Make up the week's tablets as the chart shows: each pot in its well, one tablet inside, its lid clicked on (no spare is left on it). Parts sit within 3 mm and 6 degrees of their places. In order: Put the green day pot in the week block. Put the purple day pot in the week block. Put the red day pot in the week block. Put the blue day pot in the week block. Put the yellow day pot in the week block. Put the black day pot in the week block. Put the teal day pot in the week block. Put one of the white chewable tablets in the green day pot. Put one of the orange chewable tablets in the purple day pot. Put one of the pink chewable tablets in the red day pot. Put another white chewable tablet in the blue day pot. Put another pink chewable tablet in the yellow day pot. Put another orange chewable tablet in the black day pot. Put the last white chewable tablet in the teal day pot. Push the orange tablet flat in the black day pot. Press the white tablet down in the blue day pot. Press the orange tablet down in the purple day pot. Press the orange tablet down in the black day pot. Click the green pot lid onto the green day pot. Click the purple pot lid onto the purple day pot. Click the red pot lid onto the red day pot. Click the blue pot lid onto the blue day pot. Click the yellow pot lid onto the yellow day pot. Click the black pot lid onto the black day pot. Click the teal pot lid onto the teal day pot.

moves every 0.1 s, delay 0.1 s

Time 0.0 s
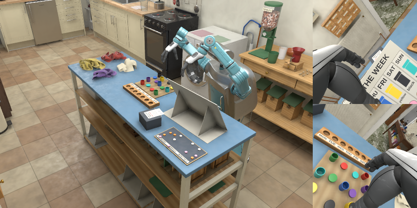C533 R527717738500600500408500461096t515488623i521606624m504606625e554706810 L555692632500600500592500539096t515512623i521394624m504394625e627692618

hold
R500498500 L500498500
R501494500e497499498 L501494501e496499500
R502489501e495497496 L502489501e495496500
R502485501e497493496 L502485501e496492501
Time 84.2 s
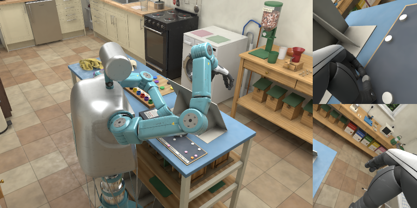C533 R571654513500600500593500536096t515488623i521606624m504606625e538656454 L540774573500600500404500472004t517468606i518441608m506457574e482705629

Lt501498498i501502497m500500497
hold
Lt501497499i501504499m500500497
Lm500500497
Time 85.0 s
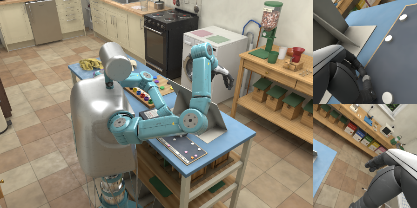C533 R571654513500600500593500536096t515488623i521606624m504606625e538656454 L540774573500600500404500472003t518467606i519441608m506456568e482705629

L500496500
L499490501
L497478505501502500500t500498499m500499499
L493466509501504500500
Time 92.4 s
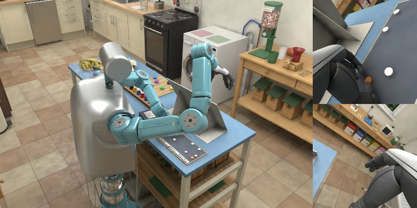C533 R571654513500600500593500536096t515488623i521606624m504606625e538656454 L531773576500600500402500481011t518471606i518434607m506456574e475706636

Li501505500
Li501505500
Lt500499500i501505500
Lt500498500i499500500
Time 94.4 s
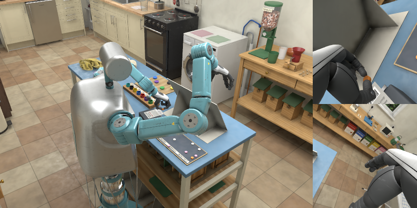C533 R571654513500600500593500536096t515488623i521606624m504606625e538656454 L510747611501600500403501477003t518467606i519441608m506456564e436687659

L468500546500496501500
L469504548500494500500
L471508549500492500500
L475511550501490501500
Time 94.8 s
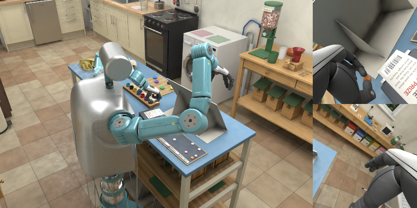C533 R571654513500600500593500536096t515488623i521606624m504606625e538656454 L496746631500600500404500471003t518467606i519441608m506456564e408683658

L479514551501488501500
L484517552500485500500
L487520552500483500500
L490522549500483500500
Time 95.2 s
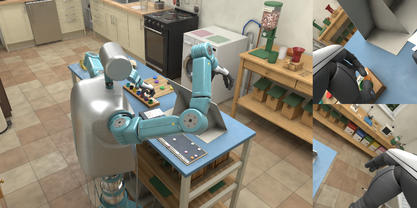C533 R571654513500600500593500536096t515488623i521606624m504606625e538656454 L486752653500600500411500455003t518467606i519441608m506456564e396681653

L492521544501484500500
L495518532501488500500
L498513519501493500500
L499507508500497500500
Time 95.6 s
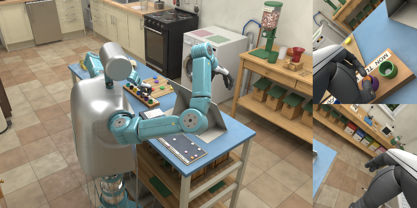C533 R571654513500600500593500536096t515488623i521606624m504606625e538656454 L482761671500600500423500436003t518467606i519441608m506456564e397682654

L500502502500499500500
hold
L500500500
L500501500
L501503501
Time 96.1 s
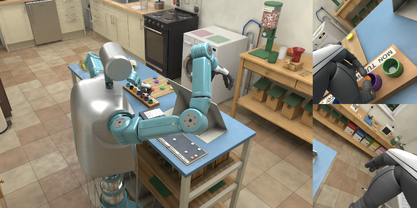C533 R571654513500600500593500536096t515488623i521606624m504606625e538656454 L482763673500600500425500434003t518467606i519441608m506456564e398682654

L501506501t500498499i500503498m500499500
L501505501t500499500i500501500m500499500
Lt500501500i500499500m500501500
Lt500502500i500498500m500501500
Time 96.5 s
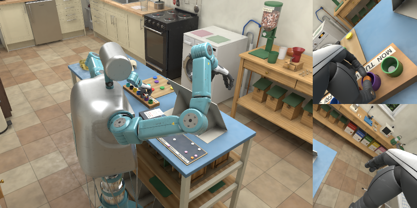C533 R571654513500600500593500536096t515488623i521606624m504606625e538656454 L482765674500600500425500434003t518467606i518441608m506455564e399682655

Lt500503500i500497500
Lt499506500i499493500m500500504
Lt500504500m500500506
Lt500502500m500500506
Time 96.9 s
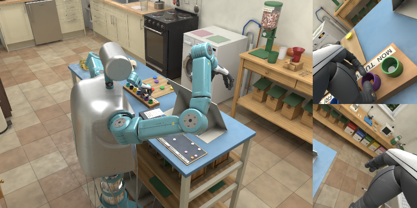C533 R571654513500600500593500536096t515488623i521606624m504606625e538656454 L483765674500600500425500434008t518470606i518438608m506457565e399683655

Lm500500506
hold
hold
L501496492500503500500
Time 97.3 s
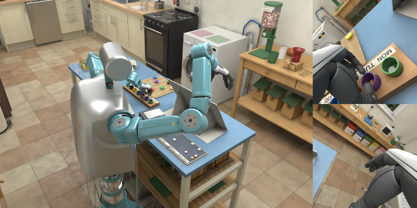C533 R571654513500600500593500536096t515488623i521606624m504606625e538656454 L483764674500600500425500434012t518472606i518434608m506457573e399683655

L502492482500506500500m500500501
L504487468500510500500e493500496
L505484457500514500500e494500497
L507483451500516500500e497500498
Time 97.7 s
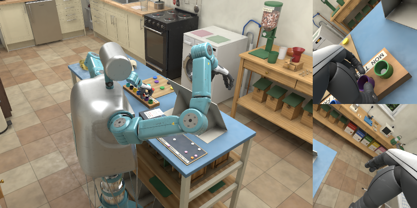C533 R571654513500600500593500536096t515488623i521606624m504606625e538656454 L484761666500600500420500441012t518472606i518434608m506457574e397682654

L510482449500516500500e503500501
L513484448499516500500
L516485449499516500500
L519486450499515500500
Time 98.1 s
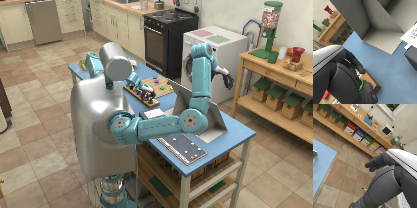C533 R570653513500600500593500536096t515488623i521606624m504606625e538656454 L488754645500600501408500461012t518472606i518434608m506457574e398682655

L522487451500514500500
L526489453500513500500e546502510
L530492454499512500500e554502507
L533493456500510500500
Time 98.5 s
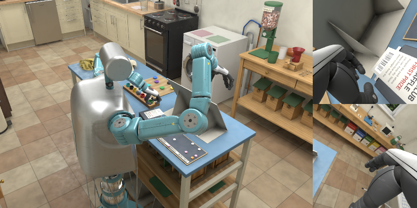C533 R570653513500600500593500536096t515488623i521606624m504606625e538656454 L497748624500600500402500481012t518472606i518434608m506457574e413685659

L533496456500508500500
L535498457500507500500
L535500457499506500500
L535503457499504500500e559503482
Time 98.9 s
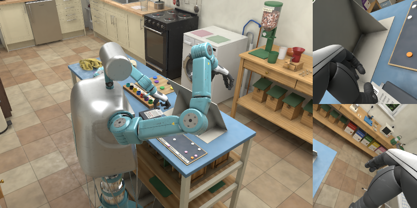C533 R571654513500600500593500536096t515488623i521606624m504606625e538656454 L512746605500600501400500494012t518472606i518434608m506457574e440686658

L534505457500502499500
L533507456
L530509455
L527510453500498500500
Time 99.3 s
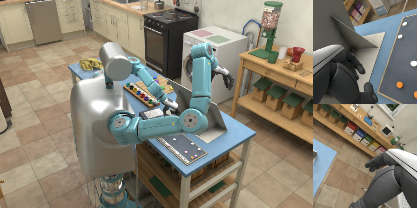C533 R571654513500600500593500536096t515488623i521606624m504606625e538656454 L527749587500600500400500498012t518472606i518434608m506457574e465689649

L524513452500497500500e543512459
L521515451500496499500e538513456
L518517451500495499500e532516453
L514519450499494499500e527518451
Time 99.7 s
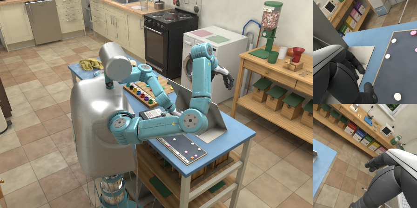C533 R571654513500600500593500536096t515488623i521606624m504606625e538656454 L538754566499600501400500494012t518472606i518433608m506457574e483695631

L512521451499493499500e522519450
L510524455500493499500e517520450
L508525460500494500500e511518454
L504523473500496500500e504516468
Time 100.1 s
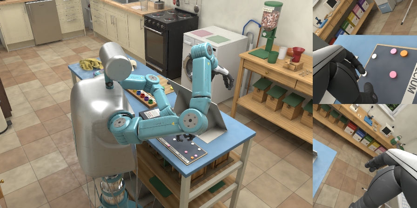C533 R571654513500600500593500536096t515488623i521606624m504606625e538656454 L544763545500600500401500484012t518472606i518433608m506457574e494703610

L502518485500498499500e498516482
L501510495e497512493
hold
hold
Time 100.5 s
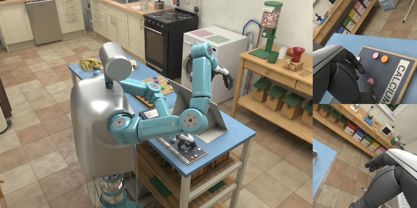C533 R571654513500600500593500536096t515488623i521606624m504606625e538656454 L545771537500600500402500480012t518472606i518433608m506457574e494709600

L500500500
hold
L499504500
L499507499
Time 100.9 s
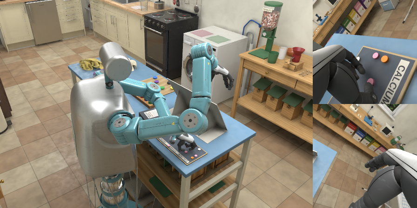C533 R571654513500600500593500536096t515488623i521606624m504606625e538656454 L545771538500600500402500481012t518472606i518433608m506457574e494709600

L499507499
L500506499t500497500i500503500e497508499
L500505500t500495500i500506500e496508500
L500503501
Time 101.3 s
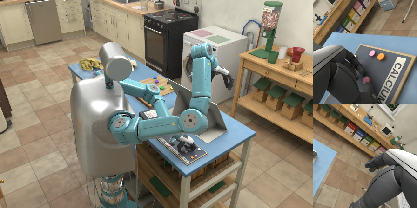C533 R571654513500600500593500536096t515488623i521606624m504606625e538656454 L545774537500600500402500481010t518471606i518435608m506457574e493712600

Li501506500
Li501506500
Lt500499500i501506500
Lt500501499i500501498
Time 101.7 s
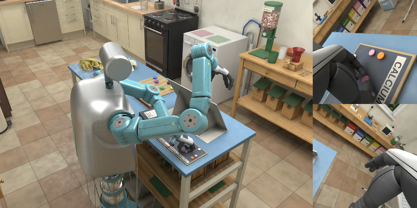C533 R571654513500600500593500536096t515488623i521606624m504606625e538656454 L545774537500600500402500481004t517468607i518441609m506457574e493713600

Lt500498498i500502497m500500497
hold
Lt501496499i501504499m500500497
L500495500m500500497
